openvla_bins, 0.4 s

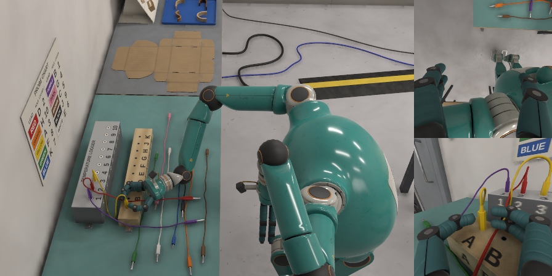R -282 223 1771, -83 38 -41, -56 -58 59, 24, tips 0 -21 130, 12 20 131, -12 20 130. L 157 208 1381, 0 72 69, 4 -69 72, 126, tips 0 75 145, 12 -74 147, -12 -74 147. Base. Camera 1449, 0 -73 -69

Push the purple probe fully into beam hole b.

140 120 132 127 128 127 47 128 128 128 128 127 128 128 126 128 128 128 128 128 128 128 255 128 128 128 128 128 128 128 128 128 128 128 128
